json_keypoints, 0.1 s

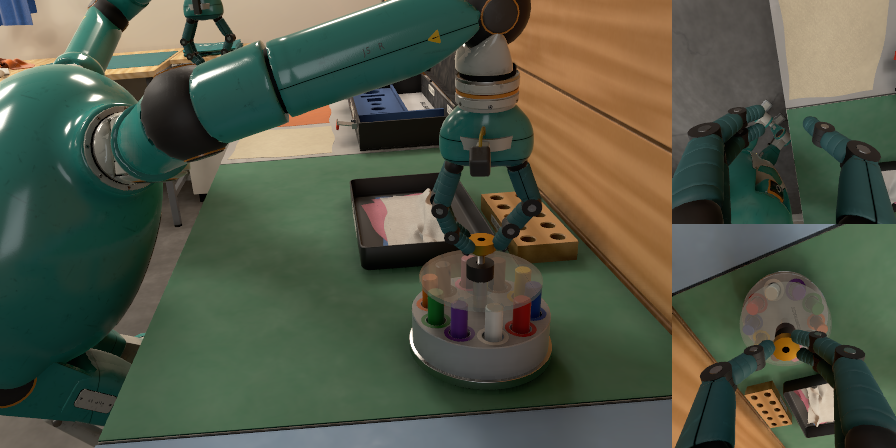R 294 -707 145, 6 5 -100, -66 75 0, 20, tips 0 -18 145, 12 16 146, -12 21 146. L 426 245 232, 1 0 -100, 71 -71 0, 42, tips 0 30 146, 12 -29 147, -12 -29 146. Base. Camera -164 -1115 433, 51 76 -40, 81 -58 -7
{"right": {"points": [287.2, -712.5, 264.4, 307.0, -722.1, 144.8, 280.8, -692.1, 144.7], "thumb": [0.0, -18.5, 145.5], "index": [11.5, 15.7, 146.2], "middle": [-11.5, 21.2, 146.1]}, "left": {"points": [425.1, 244.1, 352.5, 448.0, 222.7, 232.6, 404.2, 266.4, 232.4], "thumb": [0.0, 30.0, 145.5], "index": [11.5, -29.0, 146.7], "middle": [-11.5, -29.0, 146.5]}, "base": [0.0, 0.0, 0.000]}

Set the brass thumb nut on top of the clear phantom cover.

{"right": {"points": [287.2, -712.6, 263.4, 302.2, -716.5, 143.7, 285.7, -697.6, 143.7], "thumb": [0.0, 2.1, 137.0], "index": [11.5, 0.6, 140.1], "middle": [-11.5, 2.7, 139.4]}, "left": {"points": [425.1, 244.1, 352.4, 448.1, 222.7, 232.5, 404.1, 266.5, 232.3], "thumb": [0.0, 30.2, 145.5], "index": [11.5, -29.3, 146.7]}, "base": [0.0, 0.1, 0.000]}
